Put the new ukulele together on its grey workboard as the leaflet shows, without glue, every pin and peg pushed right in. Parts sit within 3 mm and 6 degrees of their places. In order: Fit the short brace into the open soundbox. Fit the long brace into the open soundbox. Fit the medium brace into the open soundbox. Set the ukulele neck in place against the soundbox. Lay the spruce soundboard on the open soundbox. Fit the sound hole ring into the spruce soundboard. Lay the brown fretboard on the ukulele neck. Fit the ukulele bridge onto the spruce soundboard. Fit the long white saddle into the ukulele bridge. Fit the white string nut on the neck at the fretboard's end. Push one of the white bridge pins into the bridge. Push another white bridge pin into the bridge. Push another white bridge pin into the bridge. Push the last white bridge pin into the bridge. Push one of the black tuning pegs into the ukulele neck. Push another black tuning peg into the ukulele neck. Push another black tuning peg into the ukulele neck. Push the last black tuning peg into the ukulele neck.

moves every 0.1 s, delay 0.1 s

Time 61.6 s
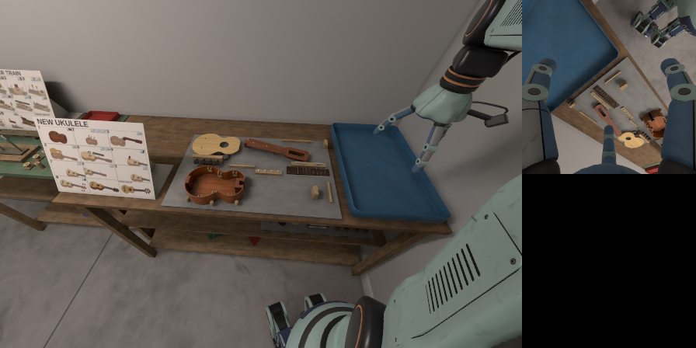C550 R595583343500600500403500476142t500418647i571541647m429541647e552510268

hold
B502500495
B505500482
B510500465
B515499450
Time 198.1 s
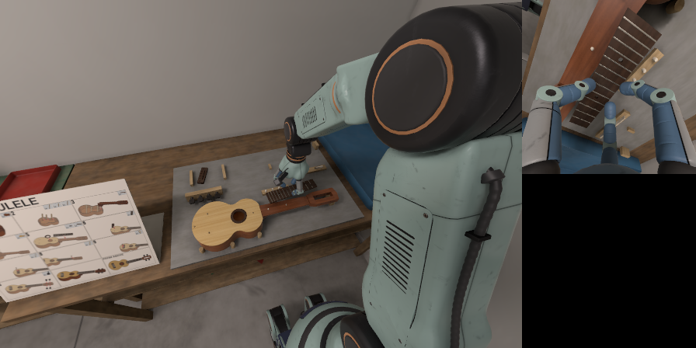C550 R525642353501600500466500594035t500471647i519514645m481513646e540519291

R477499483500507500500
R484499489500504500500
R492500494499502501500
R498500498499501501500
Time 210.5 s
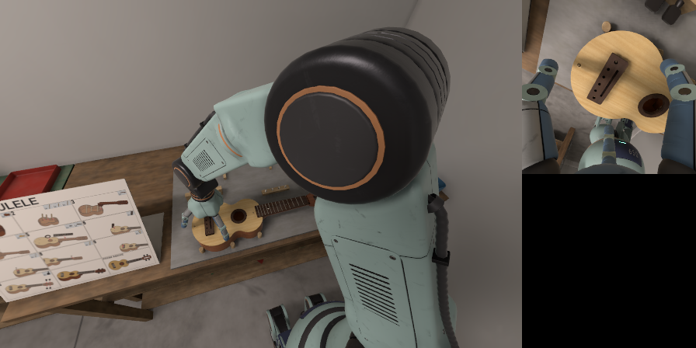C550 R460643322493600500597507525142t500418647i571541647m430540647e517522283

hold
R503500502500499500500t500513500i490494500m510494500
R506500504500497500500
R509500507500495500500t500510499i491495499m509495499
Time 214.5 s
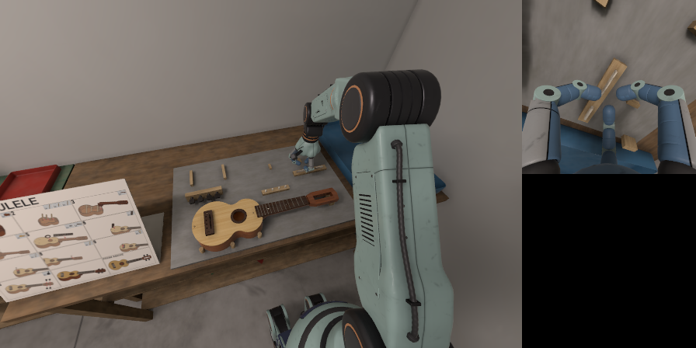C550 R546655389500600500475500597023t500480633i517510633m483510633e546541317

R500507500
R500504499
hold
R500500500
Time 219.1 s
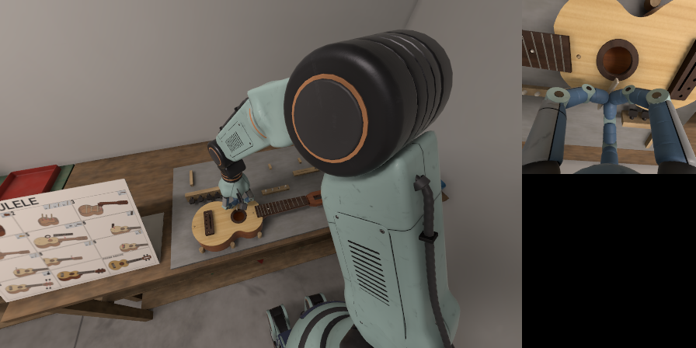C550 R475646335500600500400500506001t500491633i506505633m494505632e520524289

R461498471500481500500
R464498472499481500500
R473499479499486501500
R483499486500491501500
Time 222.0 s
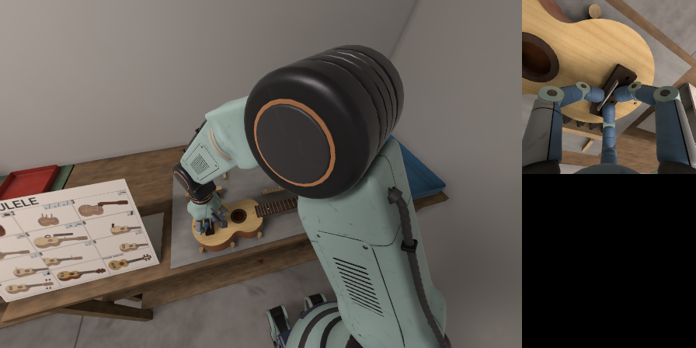C550 R457649323493600498403493476016t500484632i514508633m487508632e513525286

R500499500
R500494500
R502488502
R512486508500505500500t500501500
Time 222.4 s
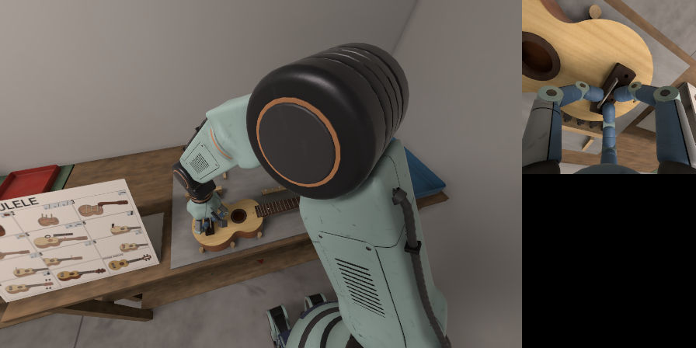C550 R458647323493600498403493476016t500483633i514508633m487508632e513525286

R525489516499510500500
R538496525499515499500
R546504531499519498500
R550507535499521498500
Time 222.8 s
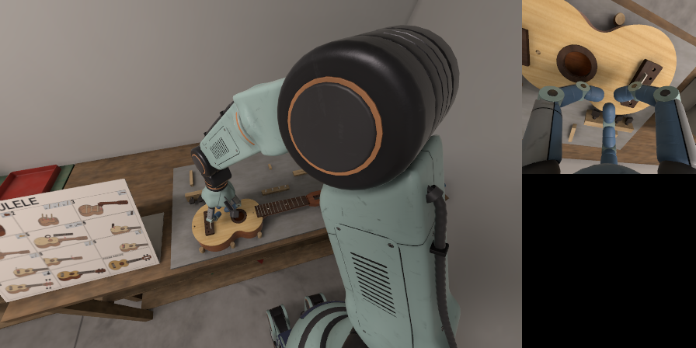C550 R470644331493600498400493494016t500484633i514508633m487508632e520522286

R551507535499521498500
R551508534499522498500
R550508533500521498500
R550507534500521498500
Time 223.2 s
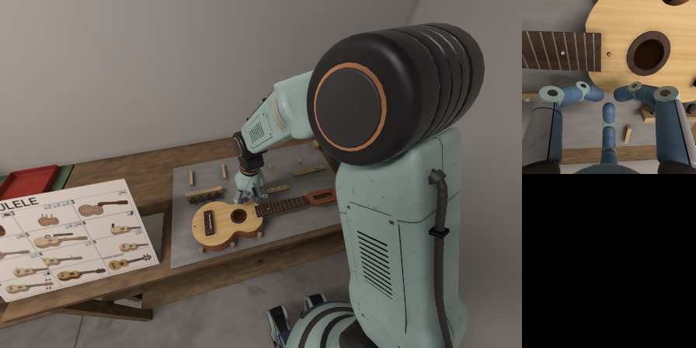C550 R493647346495600498404495526016t500484633i514508633m487508632e527523292

R551507534500521498500
R551507534500521498500
R550507534500521498500
R550507535500521498500
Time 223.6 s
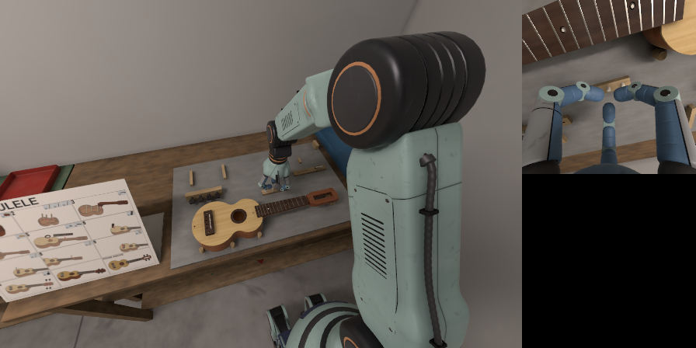C550 R518650363496600499419498559016t500484633i514508633m487508632e536527302

R549507534500521498500
R549507534500521498500
R550507534501520498500
R551507535501521498500
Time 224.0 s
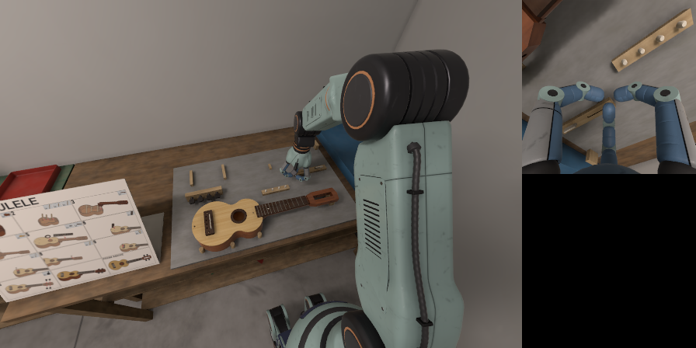C550 R538653376498600499439500579016t500484633i514508633m487508632e542532309

R549507533501521498500
R545507531501519499500
R540505527501516499500
R529504519500512499500
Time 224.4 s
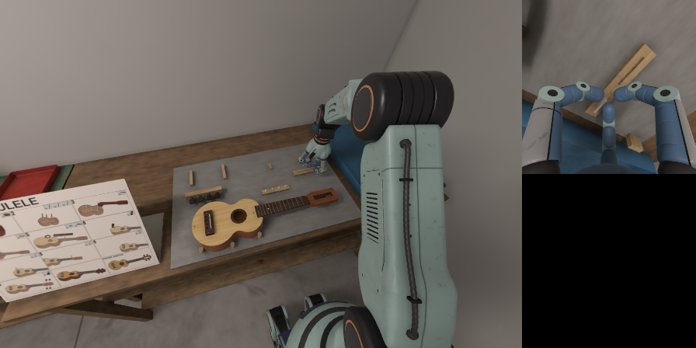C550 R558656390499600499465500594016t500484633i514508633m487508632e551541318

R518503513500508499500
R508501506
hold
hold
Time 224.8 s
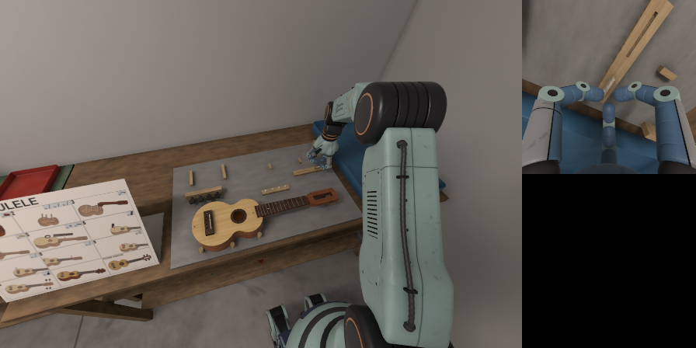C550 R566657394500600499475501597016t500484633i514508633m487508632e556547322

hold
R499506501t500501500
R499512501
R500512500
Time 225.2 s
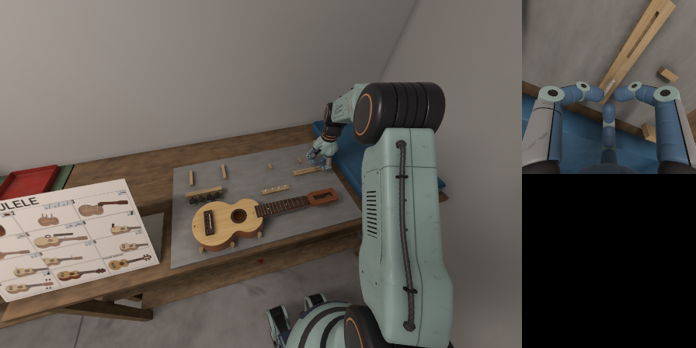C550 R565660394500600499474500597015t500485633i514508633m487508632e555548322

R500509500501500500500
R500505500
R500502500
hold
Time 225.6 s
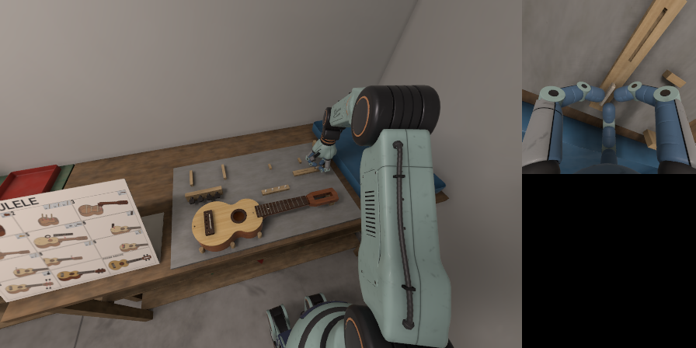C550 R565662394500600500474500597015t500485633i514508633m487508632e556549323

hold
Rt500505500i495497500m504498500
hold
Rt500505500i495497500m504498500
Rt500505500i495497500m504497500
Rt500500499i500500499m504497500
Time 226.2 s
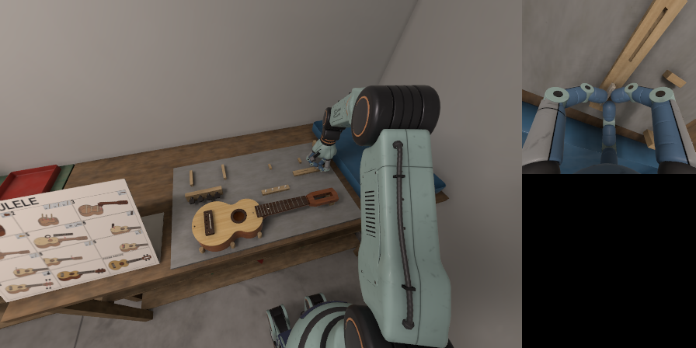C550 R565662394500600500474500597007t500489633i510506633m490506633e556549323

Rm505496500
Rm505496499
Rt500504498i496497498m502498497
R500499499t500507497i493496497m503497495
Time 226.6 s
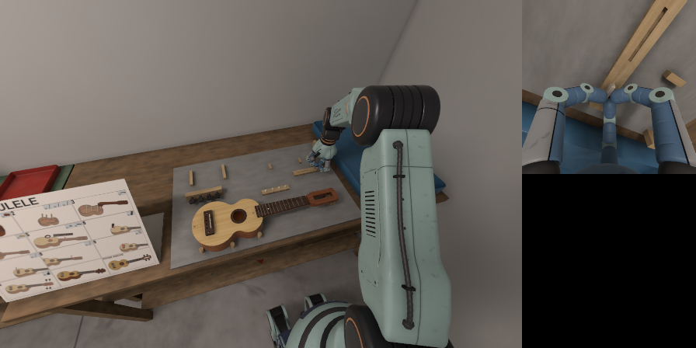C550 R565662394500600500474500597005t500488633i509506633m494505634e556549323

R500494500t500506497i494496497
R500486500
R499475497500498500500t500505497i497495497m503495496
R496467492500493500500
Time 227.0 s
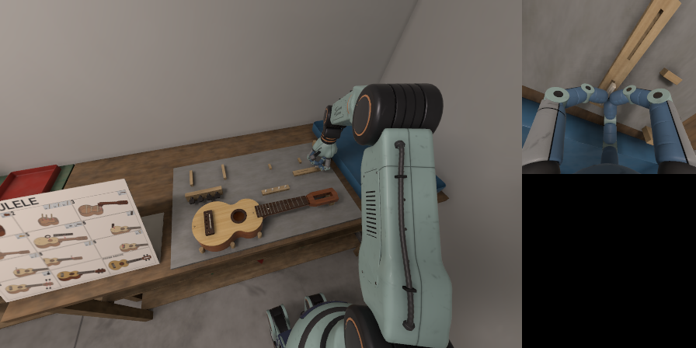C550 R565659394500600500474500597003t500490633i507506633m493506633e555547322

R490471479500482500500
R485480467499471499500
R481490460499465499500
R480497457499462500500i497494497m502495497
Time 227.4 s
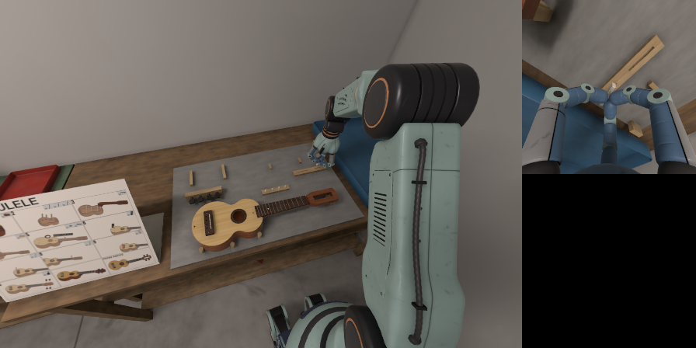C550 R560647384501600501444500583003t500489633i507506632m493506633e552533310

R480500457499461500500
R480500457499461500500
R480500457499461500500
R480499458499462500500
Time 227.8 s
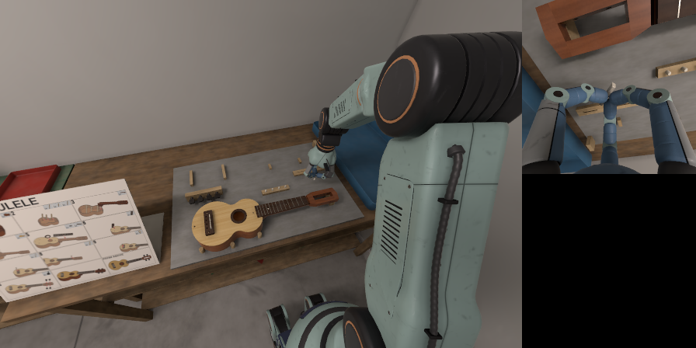C550 R551646365500600501407500537003t500489633i506506633m493506633e548523298

R481499459499463499500
R483500463499466499500
R487500473499475500500
R492500482499484501500
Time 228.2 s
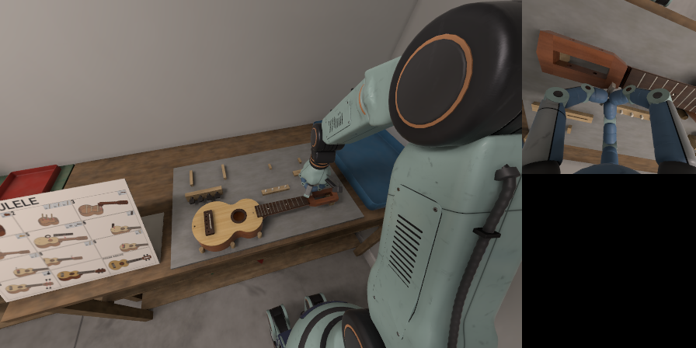C550 R543646348501600500401501485003t500489633i506506633m493506633e545518288

R497500491499492500500i498494497m501495498
R499500498
hold
hold
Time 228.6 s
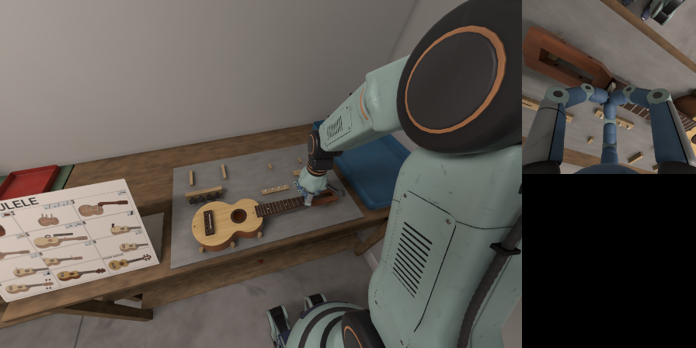C550 R542646344501600500403501474003t500489633i507506633m493505633e545517287

R500502500500501500500
R499505500501501499500
R499506501501501499500
R500506500
